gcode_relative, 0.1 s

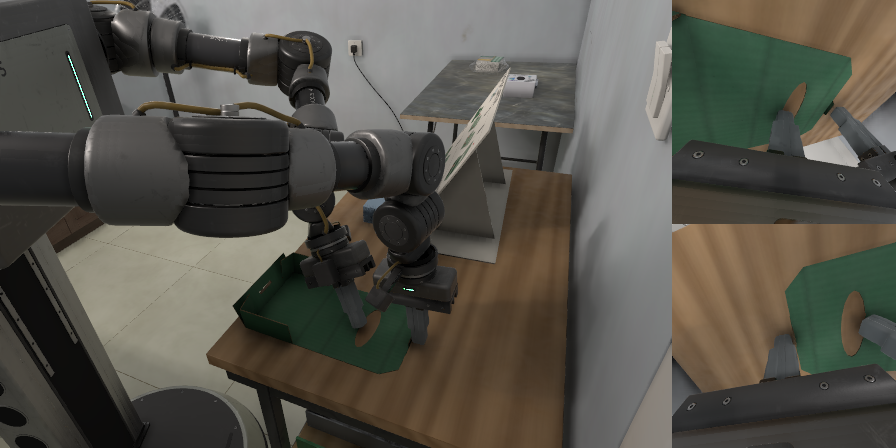R 632 -75 22, 10 -4 -99, -92 38 -11, 0. L 536 -37 17, 33 -42 -84, 84 -27 47, 0. Camera 568 -558 536, -9 84 -54, 100 6 -7

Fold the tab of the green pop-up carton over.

T1 G91 G1 X0.0 Y0.0 Z0.0 A0.0 B0.0 C0.0 S0.1
T2 G91 G1 X0.0 Y0.0 Z0.0 A0.0 B0.0 C0.0 S0.3
